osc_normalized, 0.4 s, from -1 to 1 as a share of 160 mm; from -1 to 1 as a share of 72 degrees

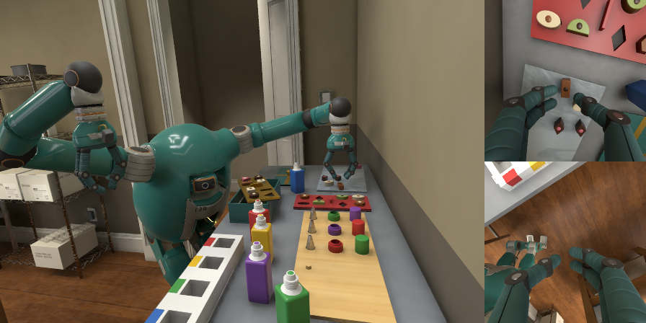R 332 -410 196, 0 0 -100, 11 -99 0, 12, tips 0 -15 145, 12 14 146, -12 14 147. L 511 315 61, 1 -1 -100, -76 -65 0, 24, tips 0 21 146, 12 -20 146, -12 -20 147. Base. Camera 1017 -602 378, -72 65 -23, 68 73 -9

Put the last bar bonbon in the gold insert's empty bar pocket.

[0.000, 0.000, 0.000, 0.000, 0.000, 0.000, 0.82, 0.000, 0.000, 0.000, 0.000, 0.000, 0.000, 0.000, 0.000, 0.000, 0.000, -0.001, -0.073, 0.000, 0.000, -0.008, 0.61, 0.000, 0.000, 0.000, 0.000, -0.010, 0.001, 0.000, -0.007, 0.000, 0.000, 0.000, 0.000]
